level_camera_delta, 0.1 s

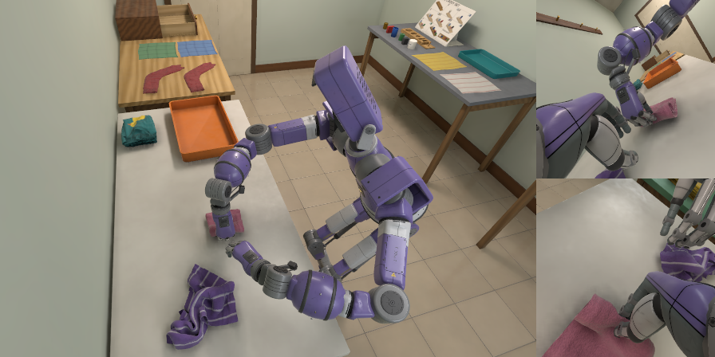R -103 997 697, -12 91 39, 26 41 -87, 3, tips 16 30 126, 21 49 125, 7 48 126, -13 47 122. L -43 927 551, -30 89 35, 58 46 -67, 30, tips 15 -24 125, 21 -69 126, 4 -70 125, -12 -69 122. Base. Camera 1034, 4 71 70, 100 -5 0

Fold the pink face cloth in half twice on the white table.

R501501498501500501497t504540482i497479489m498489494r500501500 L500500500t500500500i500500500m500500500r500500500 B500500500
